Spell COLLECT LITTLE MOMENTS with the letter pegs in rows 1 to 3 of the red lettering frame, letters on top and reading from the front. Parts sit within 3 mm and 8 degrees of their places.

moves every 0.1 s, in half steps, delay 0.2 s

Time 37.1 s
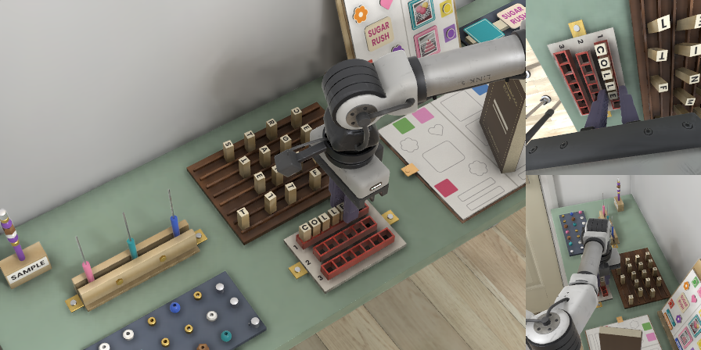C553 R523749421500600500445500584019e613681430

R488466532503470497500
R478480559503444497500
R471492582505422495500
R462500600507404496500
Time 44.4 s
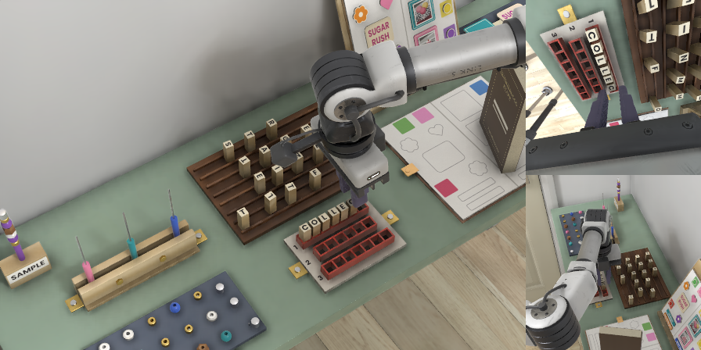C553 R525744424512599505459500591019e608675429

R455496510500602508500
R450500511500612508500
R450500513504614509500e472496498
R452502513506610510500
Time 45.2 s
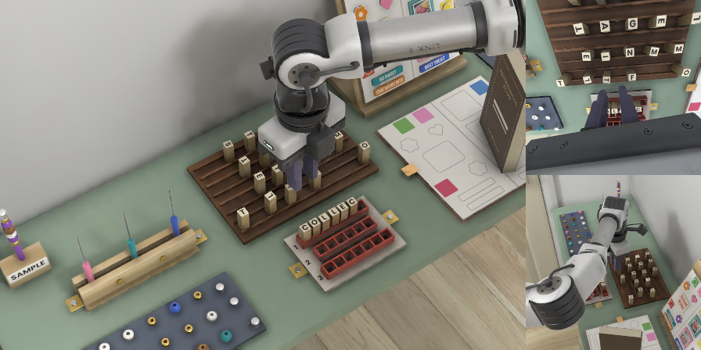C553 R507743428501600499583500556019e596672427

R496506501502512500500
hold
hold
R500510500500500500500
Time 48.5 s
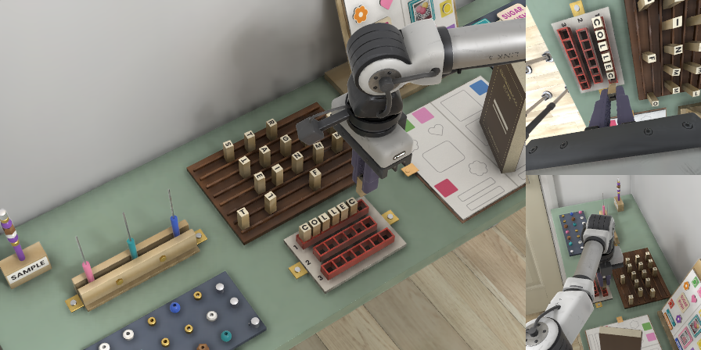C553 R530741426501600500445501584011e620679429

R500530500
R500528500
R500526500
R500520500
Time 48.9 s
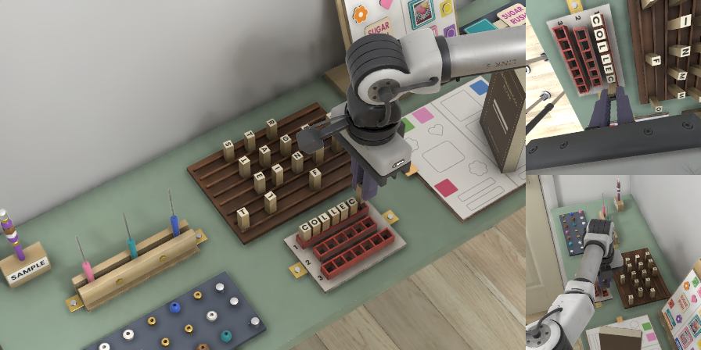C553 R530747425501600500445501583011e620682430

R498516500
R500512500
R500512500
hold
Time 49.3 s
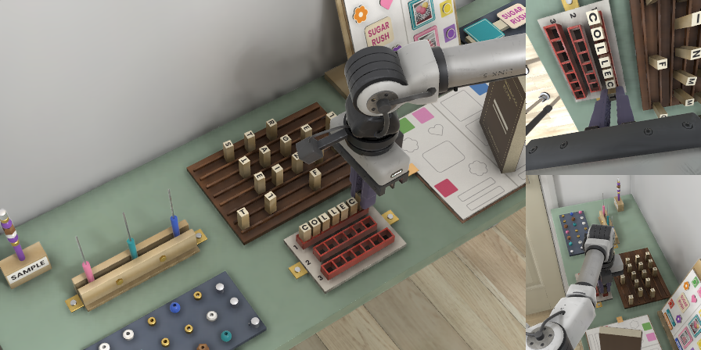C553 R530751425501600500445501583011e620684430

hold
hold
R500502500500500500510
R500502500500500500508
hold
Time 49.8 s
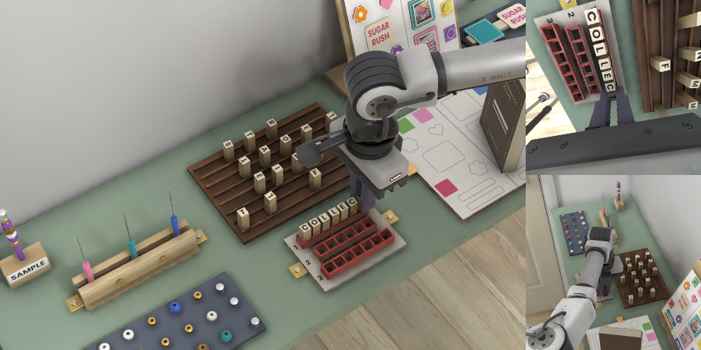C553 R530752425501600500445501583011e620684430

hold
hold
hold
R500494500
R500486500
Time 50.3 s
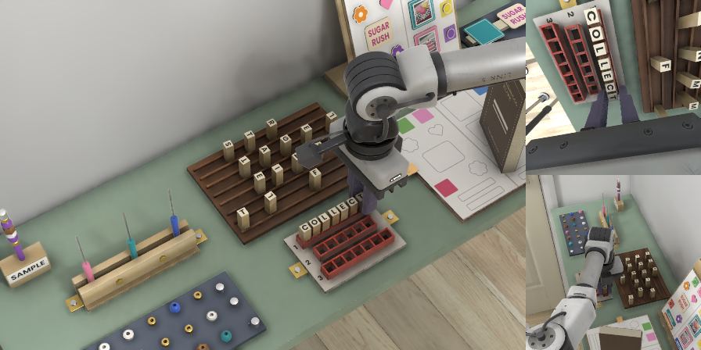C553 R530752425501600500445501583019e620684430

R500474502500498500500
R498462501500494500500
R487458501500480500500
R471462500500458500500
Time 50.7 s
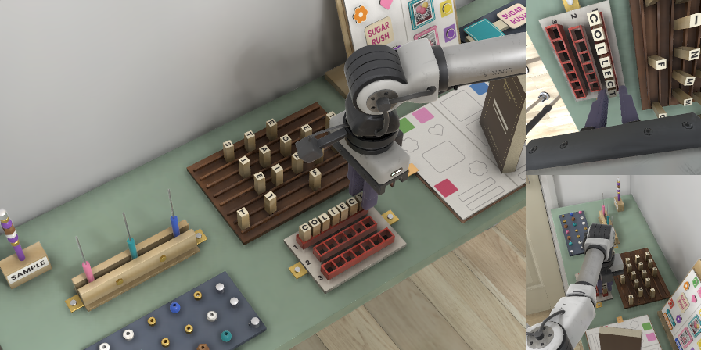C553 R530747426501600500443501582019e620682430

R455474500500436500500
R440486501500416500500
R432496503500400500500
R426500501500390500500
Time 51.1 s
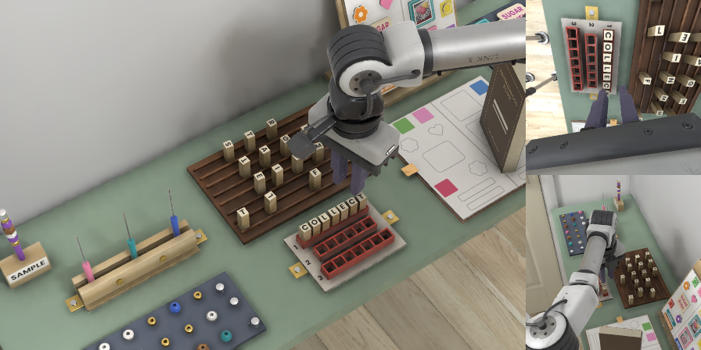C553 R521741426501600500414501552019e611682431

R426500501502388500500
R426502501502392500500
R436506502500404500500
R446510502500420500500
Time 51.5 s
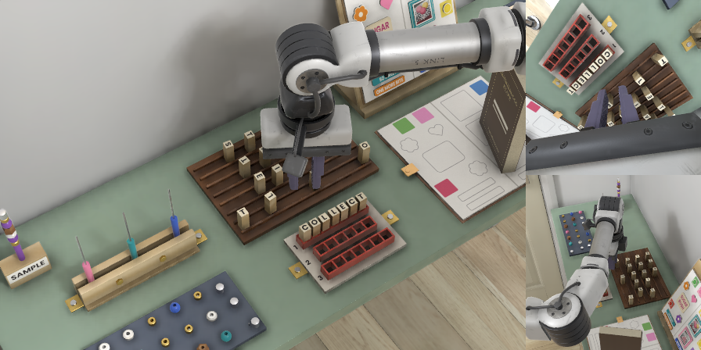C553 R506741426501600500403501476019e596686430

R463512502500444502500
R479510501501470502500
R494508501502488500500
R498504500500496500500
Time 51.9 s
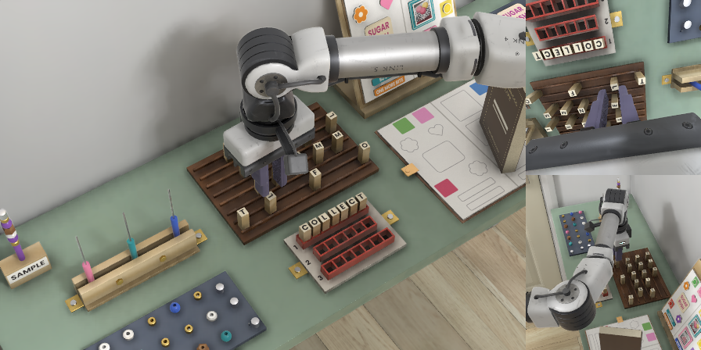C553 R497744426501600500421501438019e588688429

hold
hold
hold
R500508500
R500518500
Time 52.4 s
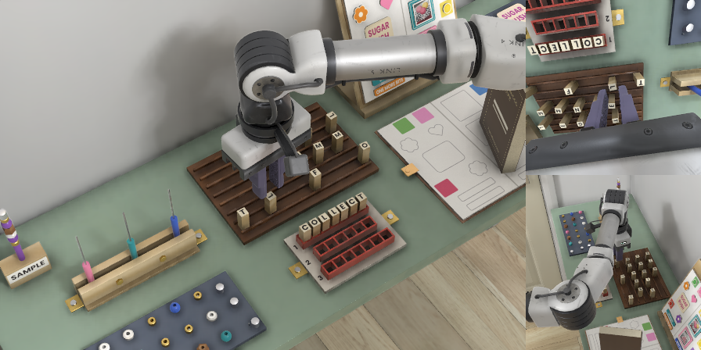C553 R497744426501600500422501437019e587689429

R500528500
R502532500
R500528500
R500520500500500500488
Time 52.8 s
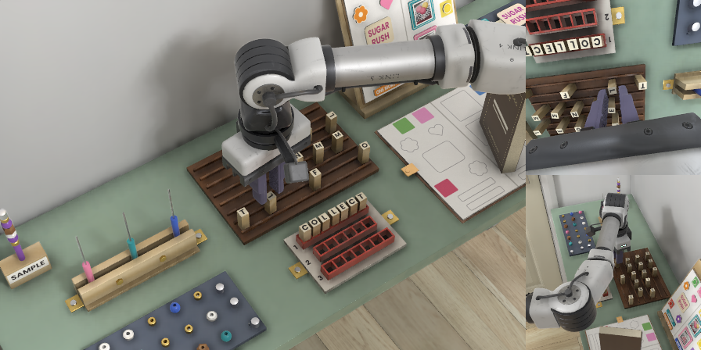C553 R497749426501600500422501437019e587691430

R500510500
hold
hold
hold
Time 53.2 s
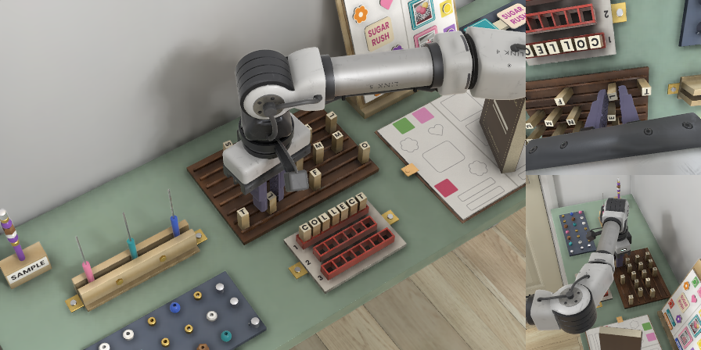C553 R497752426501600500422501437016e587692430

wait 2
R500490500
R500480498500502500500
R505464495500514500500
R511454490500530500500
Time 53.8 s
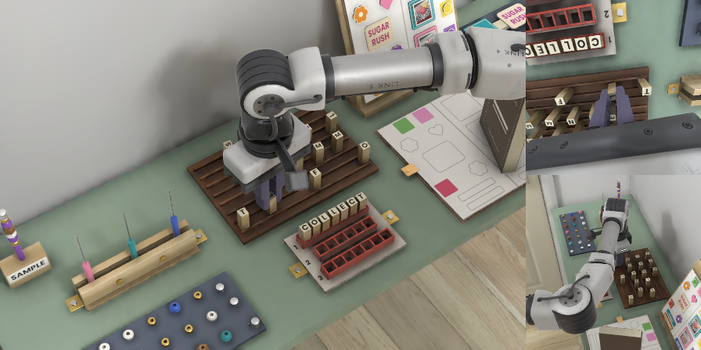C553 R497751426501600500422501437011e588691430

R521450480500554500500
R531458472500576500500
R537470465500594500500
R540484460500606500500
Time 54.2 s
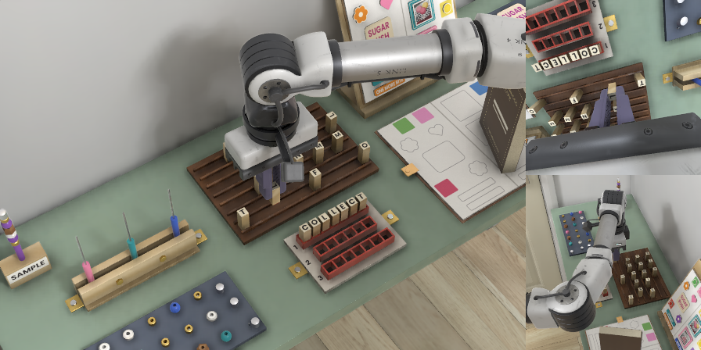C553 R500742423501600500408501461011e591685430

R543496457498610500500
R543504457498610500500
R540508460498602500500
R535512465500590500500
